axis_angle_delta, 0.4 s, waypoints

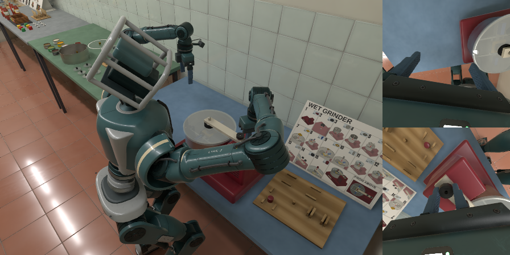R 410 -202 265, 0 0 -100, -97 26 0, 29. L 364 248 355, -1 1 -100, -18 -98 0, 110. Base. Camera -117 -727 952, 34 68 -65, 88 -48 -4

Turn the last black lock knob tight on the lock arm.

right position: -0.1 0.0 0.0; gripper: 4.1
left position: 0.0 0.0 0.0
base: 0.0 0.0 0.0
